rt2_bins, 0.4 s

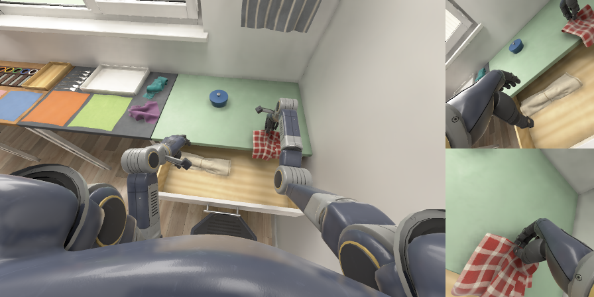R 621 -179 841, -27 0 -96, 96 0 -27, 0, tips 16 40 123, 21 56 125, 4 55 125, -12 50 122, -27 56 109. L 360 202 963, 7 -1 -100, -99 11 -7, 89, tips 15 5 124, 21 -99 125, 4 -99 125, -12 -100 121, -27 -97 106. Base. Head 7 60. Camera 99 8 1506, 49 6 -87, 12 -99 0

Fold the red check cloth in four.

0 129 128 127 129 129 130 255 128 128 128 128 128 128 128 128 128 128 128 128 127 127 128 128 128 128 128 128 128 18 128 128 128 128 128 128 128 128 128 128 128 128 128 128 128 128 128 128 128 128
